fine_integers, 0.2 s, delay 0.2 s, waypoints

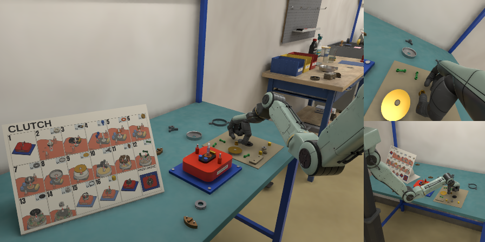R 611 -405 19, 8 10 -99, 91 -41 3, 12, tips 22 34 129, 23 78 131, 8 52 90, -13 48 80. Base. Camera 134 635 587, 56 -73 -39, -79 -61 3
61135,-40497,1935,-25922,-16900,-1858,1210,2231,3400,12904,2343,7834,13076,796,5207,8994,-1341,4827,8003,0,0,0

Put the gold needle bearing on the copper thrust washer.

61005,-40596,890,-25917,-16894,-1855,1213,2224,3416,12839,2329,7814,13052,795,5213,9010,-1341,4829,8039,-30,0,0
